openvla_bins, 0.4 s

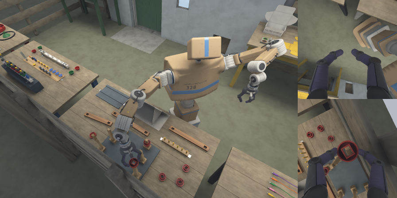R -91 377 1003, 25 85 47, -89 39 -23, 50, tips 0 -32 146, 0 34 146. L 690 14 1219, 8 62 78, -96 -16 23, 20, tips 0 19 146, 0 -18 147. Base. Camera 2200, -4 -61 -79

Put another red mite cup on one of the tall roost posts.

125 138 142 128 129 130 71 128 128 128 128 128 128 128 128 128 128 128 128 42 128 128 128 128 128 128 128 128 128
